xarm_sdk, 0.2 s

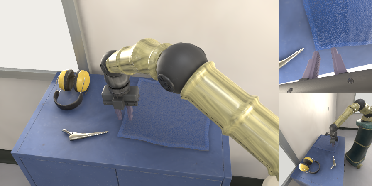R 688 65 92, -4 -4 -100, -70 -71 6, 26. Camera 110 374 811, 61 -39 -69, -58 -81 -5
arm.set_servo_cartesian([688.4, 65.0, 91.7, 176.8, 0.3, -44.9])
arm.set_gripper_position(200)

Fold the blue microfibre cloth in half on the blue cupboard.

arm.set_servo_cartesian([695.3, 86.1, 72.3, 176.8, -0.2, -47.9])
